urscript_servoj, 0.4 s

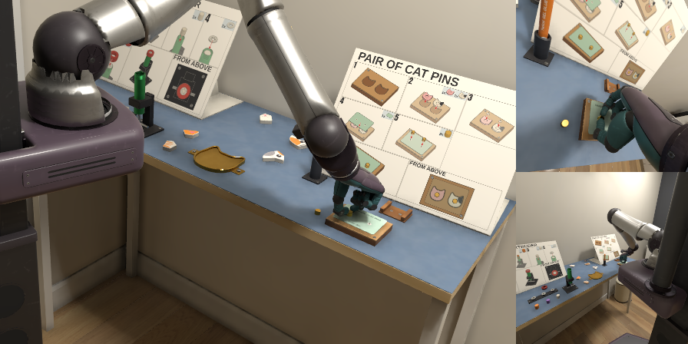R joints -6 72 -48 101 -53 -51 66, 548 -209 20, 3 -1 -100, 100 -6 3, 2, tips 18 34 106, 19 56 108, 6 45 62, -10 43 56, -22 42 51. Torso joints 756. Base. Camera -332 -904 675, 59 66 -47, 78 -61 11
servoj([-0.1130, 1.2491, -0.8408, 1.7596, -0.9334, -0.8861, 1.1601])
rq_move(251)
set_thumb([0.018, 0.034, 0.106])
set_index([0.019, 0.056, 0.108])
set_middle([0.006, 0.045, 0.062])
set_ring([-0.010, 0.043, 0.056])
set_little([-0.022, 0.042, 0.051])
set_torso([0.756])
set_base([0.000, 0.000, 0.0000])

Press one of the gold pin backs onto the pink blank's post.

servoj([-0.1112, 1.2406, -0.8407, 1.7605, -0.9476, -0.8831, 1.1666])
rq_move(255)
set_thumb([0.021, 0.059, 0.090])
set_index([0.024, 0.033, 0.091])
